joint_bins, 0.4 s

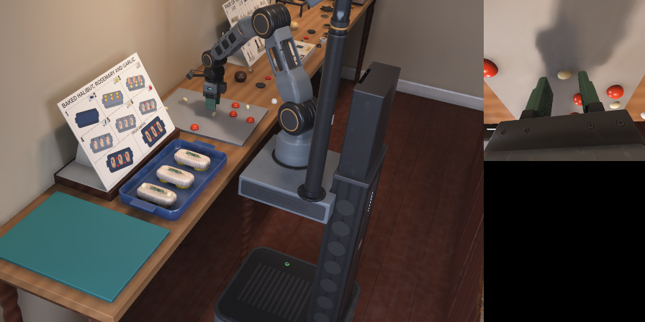R joints 21 25 112 0 43 -31, 456 -149 939, 0 0 -100, 18 -98 0, 41. Torso joints 517. Base. Camera -406 1572 1993, 32 -76 -56, -90 -43 6

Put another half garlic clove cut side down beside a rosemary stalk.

128 136 128 128 120 128 110 128 128 128 128
